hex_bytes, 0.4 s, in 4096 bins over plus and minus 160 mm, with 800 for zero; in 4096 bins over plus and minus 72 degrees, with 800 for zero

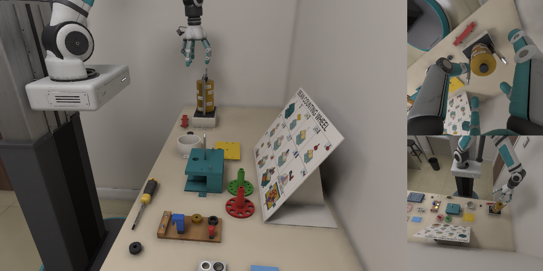R -35 213 1245, 4 100 0, 100 -4 -8, 84, tips 0 -28 146, 88 -28 145, 36 50 146, -36 50 146, -89 -28 145. Base. Camera 525, 0 44 90, 100 1 0

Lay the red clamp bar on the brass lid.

76049AAC778F80079A75E8008008008837D27B78008008008008008007807D17AB800800800
